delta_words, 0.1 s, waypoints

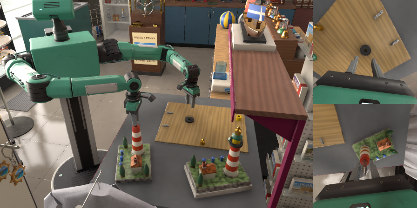R -115 730 1017, 1 100 1, -18 1 -98, 28. L 180 824 1308, 1 100 0, -49 1 87, 40. Base. Camera 954, -1 53 85, 100 2 0

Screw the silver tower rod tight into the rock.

R down 1 away 1 ccw 2 L down 1 B500500500
